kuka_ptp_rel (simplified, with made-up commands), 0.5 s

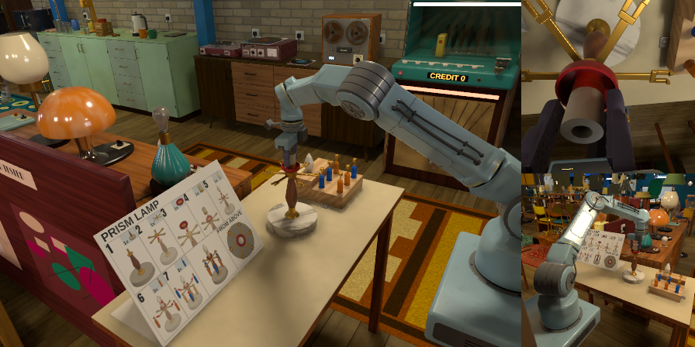R joints -18 54 -50 75 17 83 116, 667 -82 238, -1 0 -100, 10 -100 0, 41. Torso joints 526. Camera 114 850 760, 52 -71 -47, -82 -56 -6

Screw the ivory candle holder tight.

PTP_REL {A1 6.99, A2 -3.22, A3 15.83, A4 -4.15, A5 -11.46, A6 -3.18, A7 -43.55}
